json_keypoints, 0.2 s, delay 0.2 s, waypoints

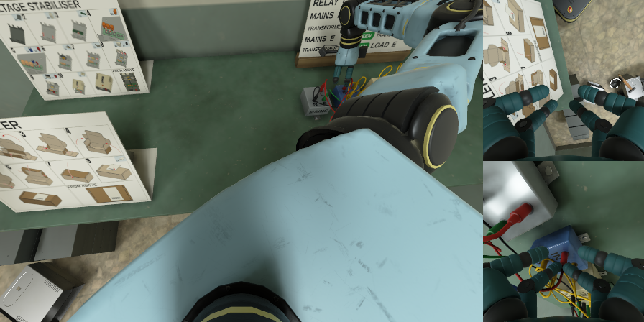R 262 -672 76, -33 -5 -94, 43 -90 -10, 33, tips 19 -24 109, 19 24 109, -19 6 126, -19 -10 129. L 459 333 325, 0 0 -100, -67 74 0, 32, tips 19 24 109, 19 -24 109, -19 -17 131, -19 17 131. Base. Head -40 68. Camera 95 -33 595, 29 -25 -92, -64 -76 0
{"right": {"points": [301.0, -665.4, 189.0, 250.7, -647.9, 78.3, 273.3, -695.2, 73.1], "thumb": [18.6, -24.3, 108.9], "index": [18.6, 24.5, 109.3], "middle": [-18.6, 6.5, 125.6], "ring": [-18.6, -10.2, 129.3]}, "left": {"points": [459.0, 333.1, 444.7, 441.3, 352.1, 324.7, 476.2, 313.5, 324.7], "thumb": [18.6, 23.9, 109.4], "index": [18.6, -24.2, 109.2], "middle": [-18.6, -16.8, 131.4], "ring": [-18.6, 16.6, 130.9]}, "base": [0.0, 0.0, 0.000], "head": [-0.700, 1.180]}

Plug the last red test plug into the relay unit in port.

{"right": {"points": [298.6, -666.2, 188.2, 249.6, -647.8, 77.1, 272.0, -695.0, 71.8], "index": [18.6, 24.5, 109.4], "middle": [-18.6, -1.7, 123.2], "ring": [-19.6, 1.2, 125.1]}, "left": {"points": [459.5, 329.8, 445.4, 442.4, 349.2, 325.4, 477.1, 310.6, 325.5], "thumb": [18.6, 24.0, 109.5], "index": [18.6, -24.4, 109.3], "middle": [-18.6, -16.2, 130.9], "ring": [-18.6, 16.0, 130.5]}, "base": [-0.2, -0.5, 0.000], "head": [-0.690, 1.180]}
